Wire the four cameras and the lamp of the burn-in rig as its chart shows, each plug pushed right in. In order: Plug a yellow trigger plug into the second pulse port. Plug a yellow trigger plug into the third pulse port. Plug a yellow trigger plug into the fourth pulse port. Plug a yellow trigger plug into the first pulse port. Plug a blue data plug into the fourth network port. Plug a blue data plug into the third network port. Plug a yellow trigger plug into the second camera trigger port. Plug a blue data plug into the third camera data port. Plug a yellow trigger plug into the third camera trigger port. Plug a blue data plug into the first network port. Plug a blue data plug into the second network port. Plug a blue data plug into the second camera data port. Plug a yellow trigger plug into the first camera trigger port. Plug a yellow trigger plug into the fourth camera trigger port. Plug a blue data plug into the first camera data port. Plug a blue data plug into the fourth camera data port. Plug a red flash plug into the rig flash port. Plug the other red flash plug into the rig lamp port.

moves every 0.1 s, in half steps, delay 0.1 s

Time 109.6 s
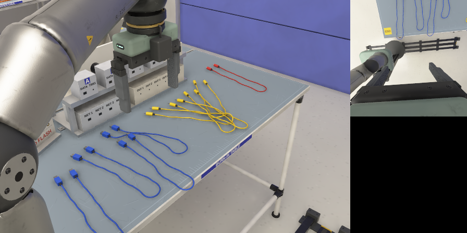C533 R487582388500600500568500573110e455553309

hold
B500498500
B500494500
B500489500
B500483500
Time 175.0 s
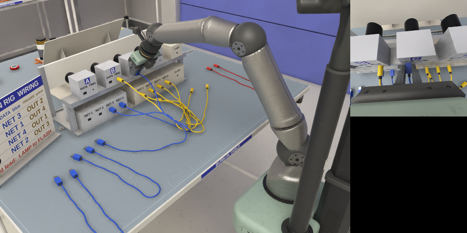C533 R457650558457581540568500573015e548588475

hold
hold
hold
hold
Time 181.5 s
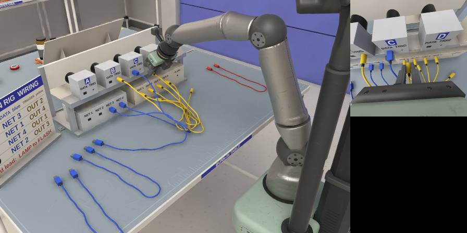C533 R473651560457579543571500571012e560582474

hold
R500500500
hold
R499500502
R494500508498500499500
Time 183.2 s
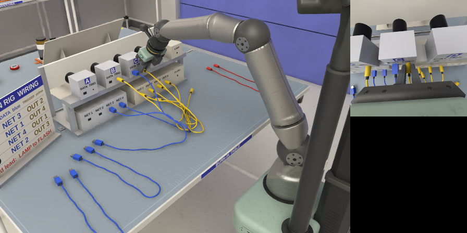C533 R463650565457581539568500574012e552587479

hold
R496502505502500501513
hold
hold
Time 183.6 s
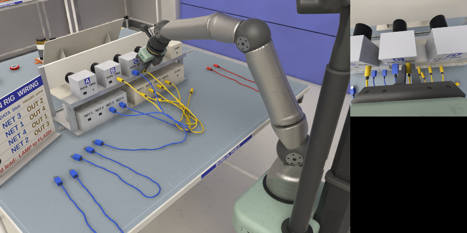C533 R463650565456581540568500574021e552587479

hold
R503496497
R510482491
R516468478
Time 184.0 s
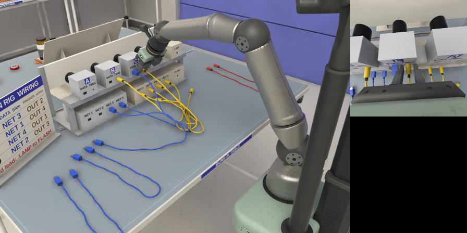C533 R463650565456580540568500574025e552587479

R504466450500498500500
R486474425
R470490412500496500500
R457504406500494500500
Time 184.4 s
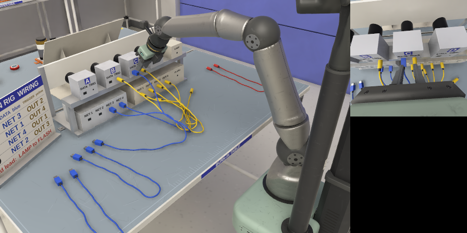C533 R464644557456580540567500574025e557583473

R450510406500494500500e493498465
R450512406500494500500
R452524408502494501500
R454536412502494501500
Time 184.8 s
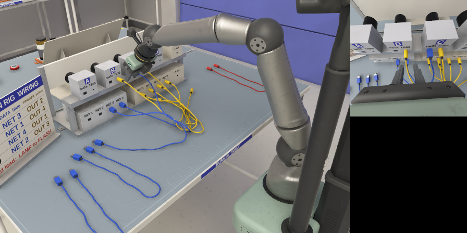C533 R455645537454580538564500577025e557583466

R456546414499494502500
R458552420499496502500
R460556420500496500500
R458554418500494500500
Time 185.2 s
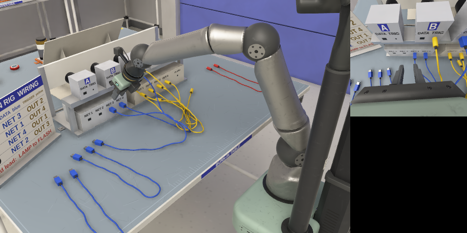C533 R444653518452579537561500579025e552584460

R458554418500494500500
R458556418500494500500
R458554420502494501500
R461550423
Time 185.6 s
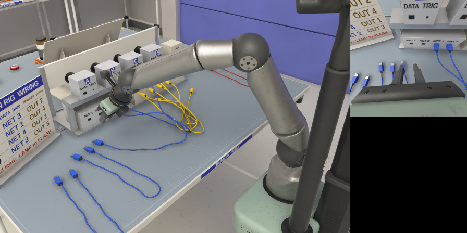C533 R434667497450579535557500582025e544588453

R468540437499496502500
R477528456
R490514478500498500500
R497506492
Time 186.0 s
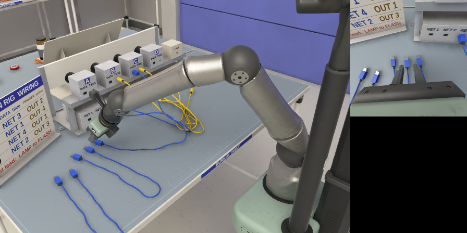C533 R427676484448579534555500583025e538593446

R500500500
hold
R499502502
R493514506
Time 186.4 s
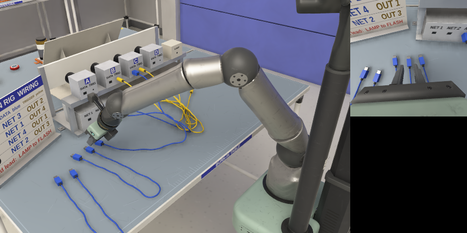C533 R426677482449579534555500584025e537594445

R485530509500498500500
R479542513
R479548515
R482544512
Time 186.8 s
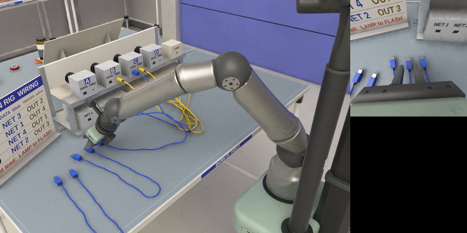C533 R423684485448579533554500584025e533597446

R488532508
R495516507
hold
hold
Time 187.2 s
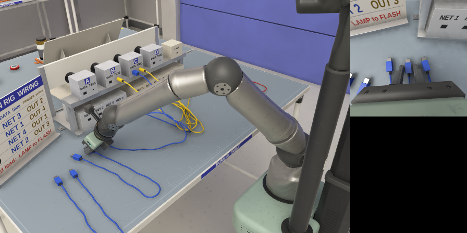C533 R421690487448579533554500584025e528601447

hold
R501500498500500500475
hold
R500500500
hold
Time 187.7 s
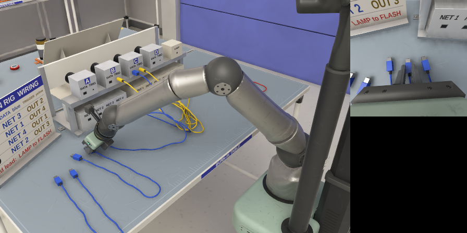C533 R421689486448579533554500584015e528601447

R503492499
R507478494
R516462498
R527450509500504500500
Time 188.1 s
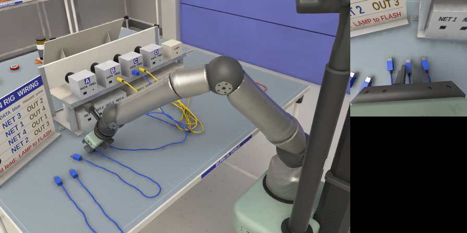C533 R421687486448579533554500584015e530600447

R525456534498510499500
R508476564498516499500
R496492587500518500500
R495496591502516501500
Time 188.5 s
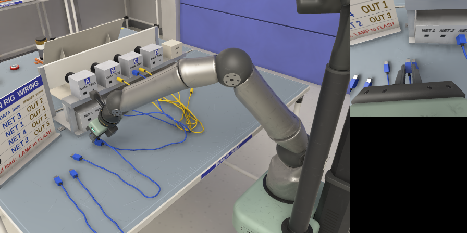C533 R425679493451579536560500580015e534596449

R493494575502514501500
R487498551500508500500
R488498528500504500500
R495500513
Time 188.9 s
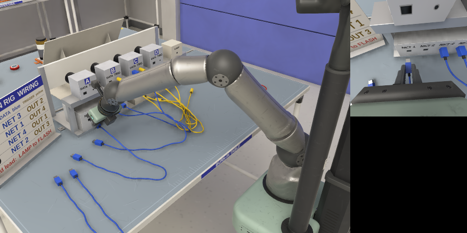C533 R424678509455579541567500574015e529599455

hold
hold
R491500505
R485500511
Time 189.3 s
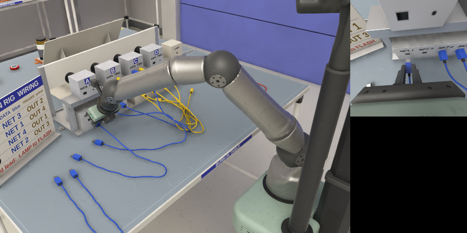C533 R423678511455579542568500573015e528600456

R486502514
R488500512
R486498512
R484500513
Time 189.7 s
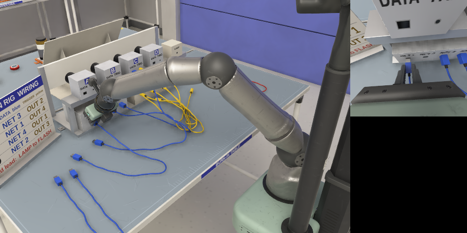C533 R420678514455579542568500573015e526602458

R480502516
R483502515
R481502514
hold
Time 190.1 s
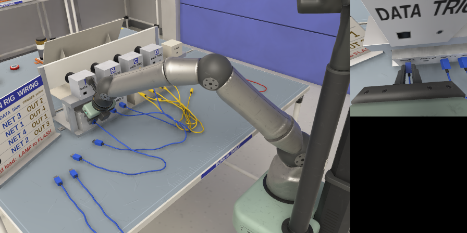C533 R418678515456580541568500573015e524604460

R491502507
R495502502500498504500
hold
hold
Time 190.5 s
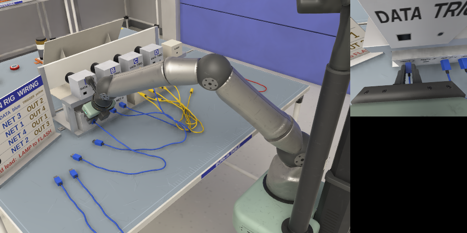C533 R418678516455579541568500573015e524604460

R495502502500500500510
hold
hold
hold
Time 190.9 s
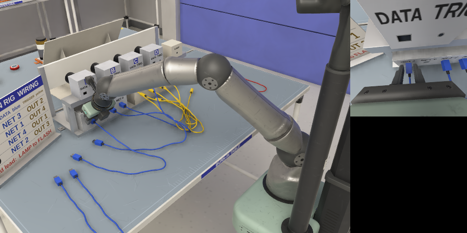C533 R417678516455579541568500573025e524604460

R503496499
R510482491
R520466478
R520466446502502501500e527478457
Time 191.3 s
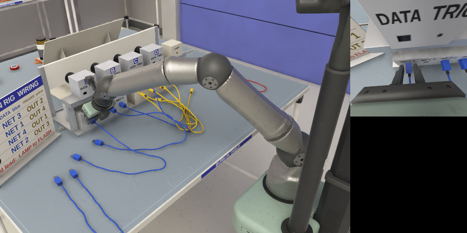C533 R418678516455579541568500573025e525603459

R513478417500504500500e524486438
R504492398500506500500e514498434
R497504397500508500500
R493512393500508500500
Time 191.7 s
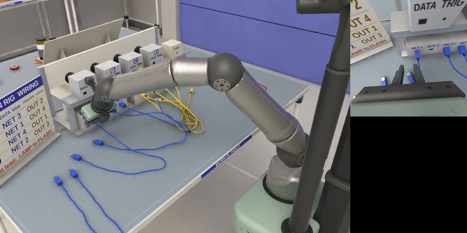C533 R421671499456579542570501572025e530599448

R493512393501506498500
R495510392501506498500
R495510392500508500500
R494512394500508500500
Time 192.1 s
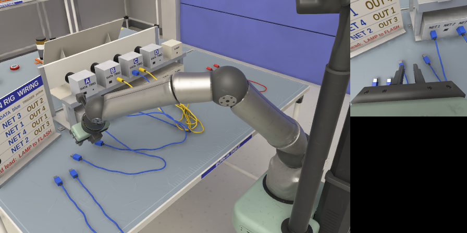C533 R420674475458579545573500568025e530603435

R495512398502506501500
R495508418502504501500
R496506442500504500500
R499504471
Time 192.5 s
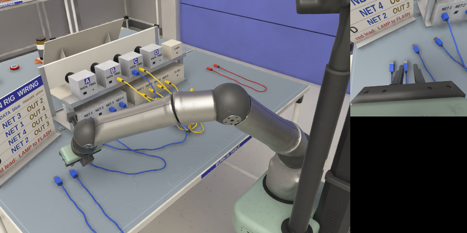C533 R418676453460578547577500564025e530608424

hold
hold
hold
hold
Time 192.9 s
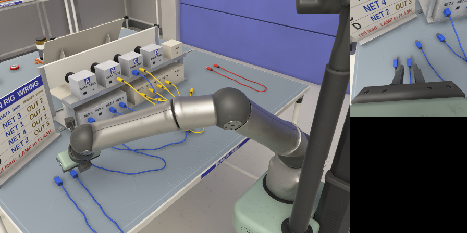C533 R418676450461579548577500563025e530610422

hold
R492514508
R488530514
R485544520
R484548522
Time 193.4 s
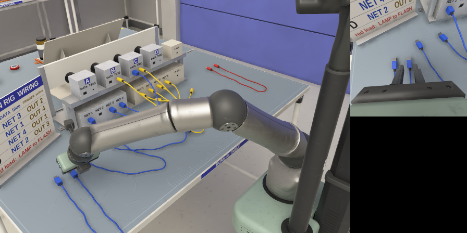C533 R417680452461579548577500563025e528611422

R485544520
R490532513
R496516505
hold
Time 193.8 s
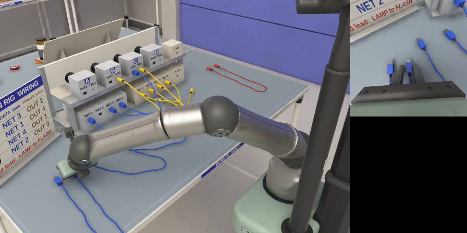C533 R414689456461579548577500563025e523616423

hold
hold
R500500500500500500475
hold
hold
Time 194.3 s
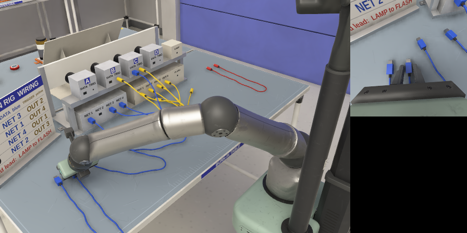C533 R414689456461579548577500563015e523616423

hold
R504490495
R509470489
R518454499
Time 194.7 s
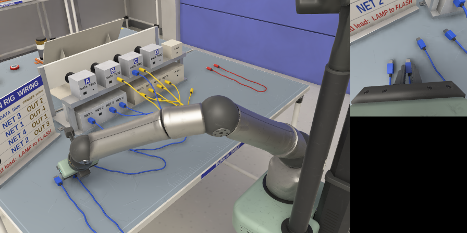C533 R414689455461579548577500563015e524615423

R528448522500498500500
R533458555499496497500
R530472584498494499500
R523484601500494500500
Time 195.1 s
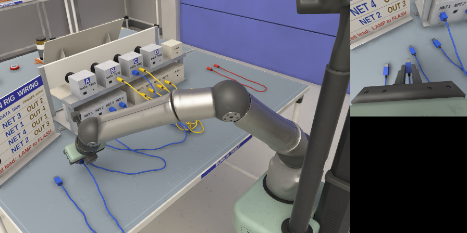C533 R420678460460579547576500565015e530607426

R523484605500494500500
R523486605500494500500
R523486605500494500500
R524486603500494500500
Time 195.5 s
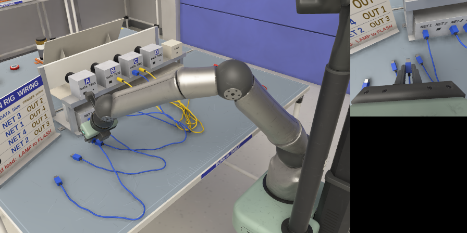C533 R426675486458579544573500569015e533599438

R524486603500494500500
R525496601500494500500
R522514598500494500500
R513526583
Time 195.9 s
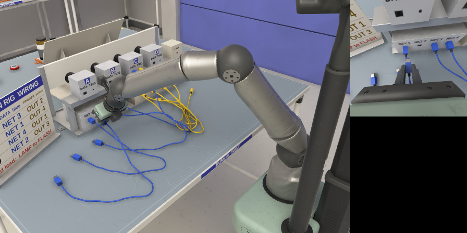C533 R431673509456579542569500572015e536594451

R498524562500498500500
R492518536
hold
hold
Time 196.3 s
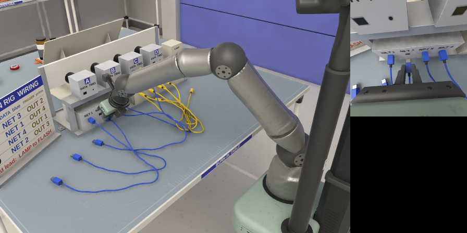C533 R431678520455579542568500573015e533596460

R500498500
hold
R497500503
R490498509
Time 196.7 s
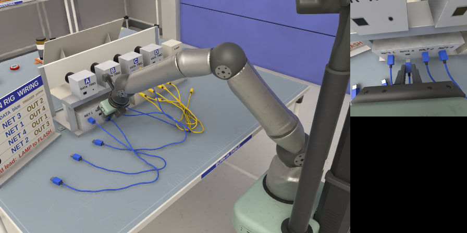C533 R431678520455579542568500573015e533596460

R486498514
R488500514
R486500512
R486500512
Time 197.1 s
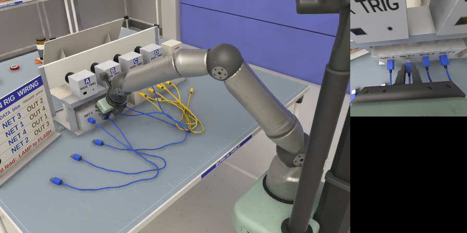C533 R428678523455579542568500573015e531598462

R483500515
R483500515
R482502516501498503500
R486502514
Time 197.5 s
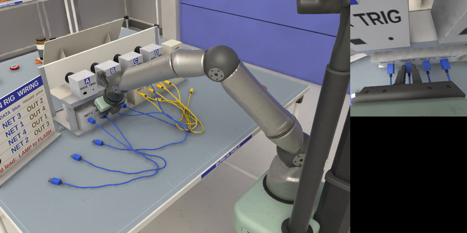C533 R426678525456580541568500573015e529599464

R489500511
R493500506
R494500504
hold
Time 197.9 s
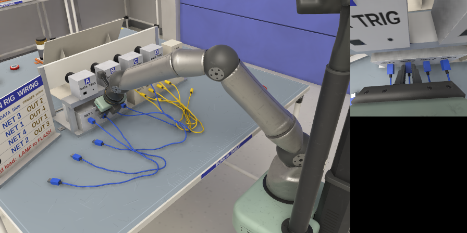C533 R426678525455580541568500574015e529599464

R496500505
hold
hold
R496500505502500501510
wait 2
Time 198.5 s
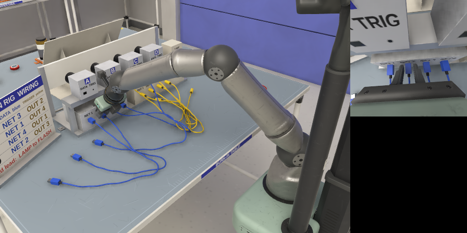C533 R426677525455579541568500574025e529599464

hold
R505492493
R514476486
R515468465500498500500
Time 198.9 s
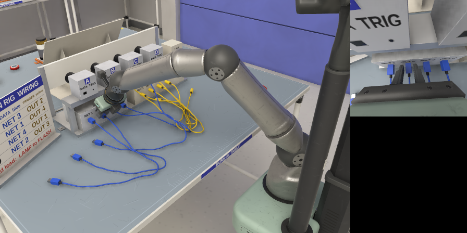C533 R427676524455579541568500574025e529599464

R508472434500492500500
R495484409500488500500
R482500402500484500500
R475512399500482500500
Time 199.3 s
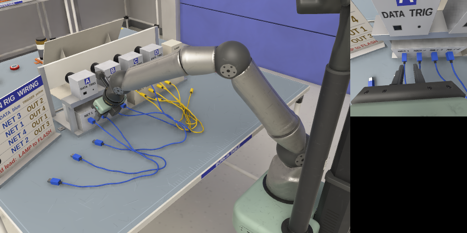C533 R427671509452579538562500578025e535594458

R473514398500484500500
R474514396500484500500
R473516398500482500500
R479514411500484500500
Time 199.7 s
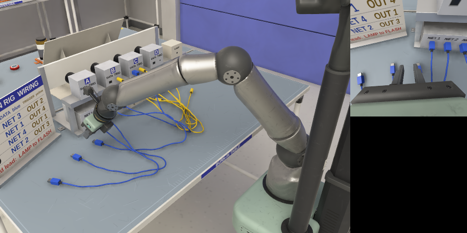C533 R421674486447579532552500586025e535595451

R483510432500488500500
R489504459
R496502483500498500500
hold
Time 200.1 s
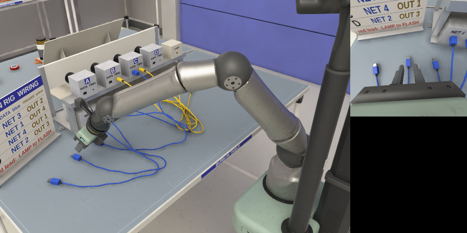C533 R418676473445579528545500589025e534597446

hold
hold
R491514505500502500500
R484530508500506500500
R476544512500508500500
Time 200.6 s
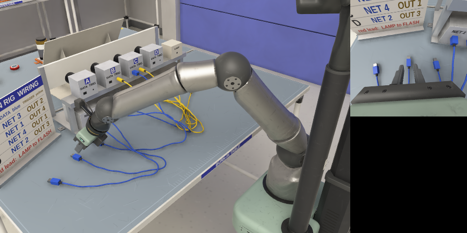C533 R417677474445579528546500589025e533598446

R476548512500506500500
R480544511
R486532507
R494516504
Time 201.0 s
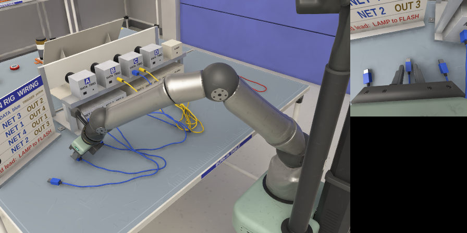C533 R412687476447579531549500587025e525604445

hold
hold
hold
R500500500500502500475
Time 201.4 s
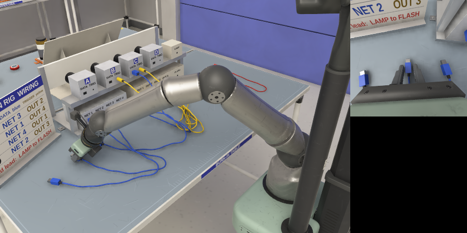C533 R412689477447579531549500587025e524605445

hold
hold
hold
R501498498
R509482495
